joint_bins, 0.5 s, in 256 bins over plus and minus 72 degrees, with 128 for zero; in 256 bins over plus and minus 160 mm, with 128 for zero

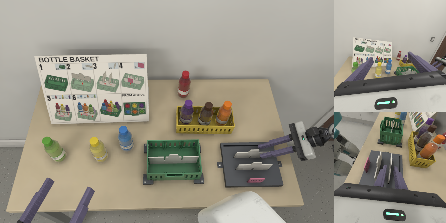R joints 22 61 -6 92 -69 92 -69, 441 -307 883, 10 76 -64, 99 -13 0, 26. L joints -15 30 78 143 -72 77 3, 335 354 1105, 89 -44 -7, -40 -86 32, 128. Torso joints 278. Base. Camera 112 141 1812, 51 -10 -85, -15 -99 3

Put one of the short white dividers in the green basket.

127 127 127 128 126 127 128 0 128 128 128 128 128 128 128 255 128 128 128 128
